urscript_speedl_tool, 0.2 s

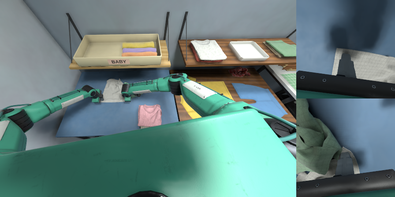R -177 791 456, -11 97 20, 2 20 -98, 0. L -420 791 447, 3 97 22, -4 -22 97, 0. Base. Camera 807, 0 87 50, 100 0 0

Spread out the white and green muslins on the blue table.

speedl(in_tool([0.000, -0.002, -0.002, 0.00, 0.00, 0.00]), a=5) # right
rq_move(250) # right
speedl(in_tool([0.000, 0.000, 0.000, 0.00, 0.00, 0.00]), a=5) # left
rq_move(255) # left
set_base([0.000, 0.000, 0.00])
